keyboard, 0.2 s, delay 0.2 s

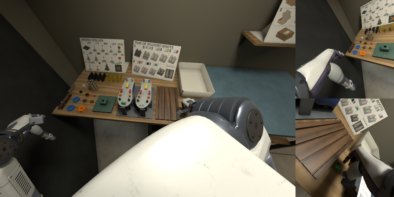R 267 628 355, 17 98 3, -18 0 98, 14, tips 15 26 125, 15 67 126, 6 44 74, -10 40 67, -22 39 60. L -437 418 146, -5 98 20, 69 18 -70, 96, tips 15 12 123, 21 -106 124, 4 -106 125, -13 -107 122, -28 -104 102. Base. Head -40 54. Camera 671, 0 81 58, 100 0 0

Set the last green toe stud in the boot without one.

R> f12
